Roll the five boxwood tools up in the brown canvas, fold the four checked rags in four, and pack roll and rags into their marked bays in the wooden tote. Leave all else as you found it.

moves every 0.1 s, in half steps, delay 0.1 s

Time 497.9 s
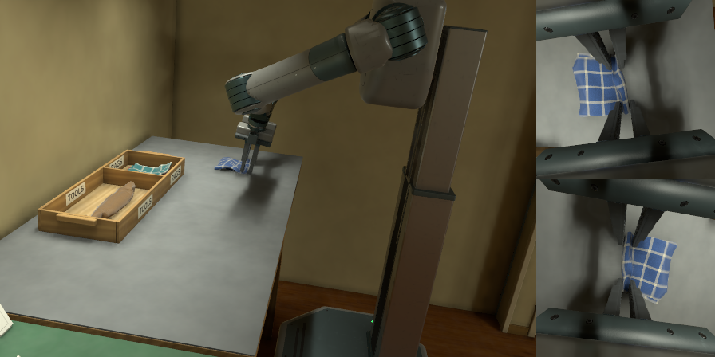C520 R497651706482598489402483513015e562551770 L495651682486598516598516487015e493562590

R489500500504500528500 L486500500505500530500
R490498502505500530500 L486500500505500532500
R490500502503500525495 L487502502505500527495
R493500499 L489502500503500517495
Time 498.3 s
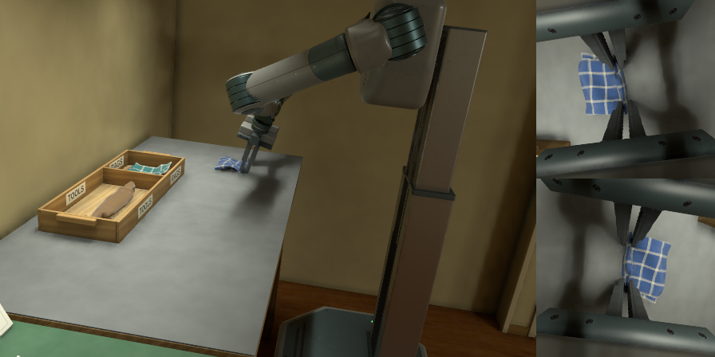C520 R495650706470595490405471513008e566552771 L494650682474595518595528487010e493562591

R496500499 L492504500503500508495
L493504499502500504495
hold
R497500500500500500490
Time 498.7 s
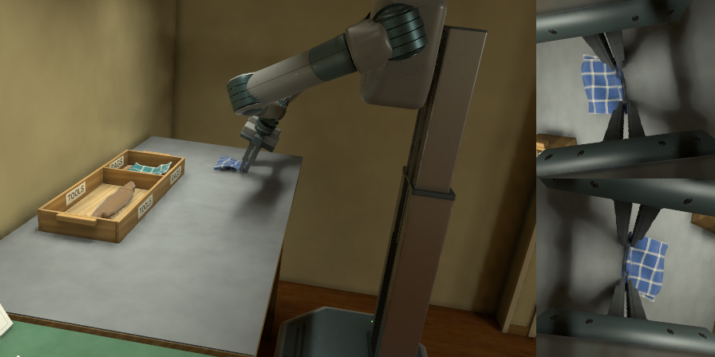C520 R494650706464593491407465512006e568553771 L493650682468593519593535488009e493563591

hold
hold
hold
hold
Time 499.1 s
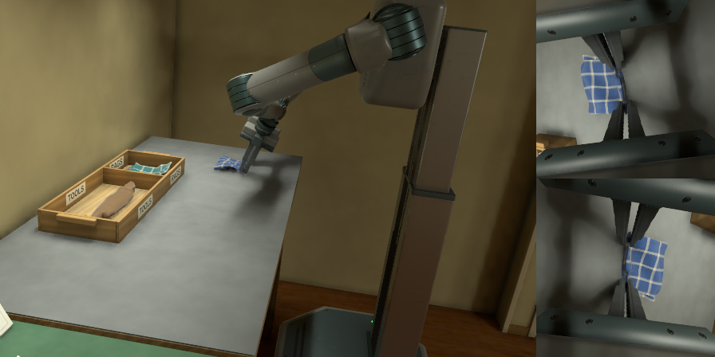C520 R494650706463593491407465512005e568553771 L493650682468593519593535488009e493563591

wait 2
R497488500 L492492500
R492476500 L486478500
R486460500 L482462502500500500500
R483446500 L483446500
R482438499501500499500 L482438499e479458499
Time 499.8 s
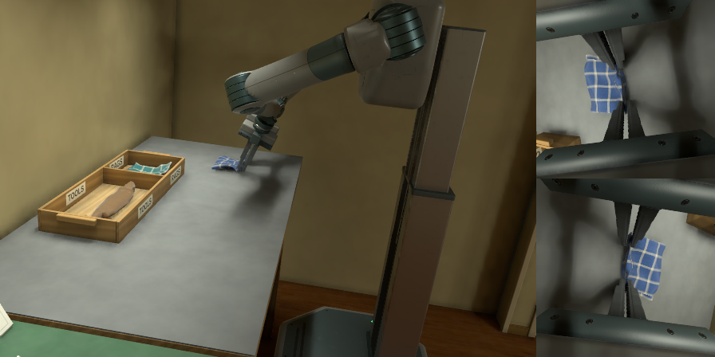C520 R492647707464593491407465513005e568552772 L490647683467593519593535488008e493562591

R479434499 L480434498e477456498
R474428498 L473428496e474450495
R467422499 L467422497
R463416498 L462416497
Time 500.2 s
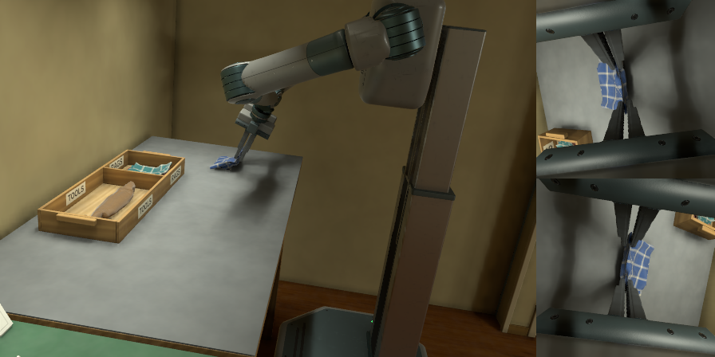C520 R489638707464593491407465512005e566548773 L487638683468593519593535488008e489556590

R460412495500500500500 L460412495
R460412493 L460412493
R460412490 L460412490
R460414478 L460416478
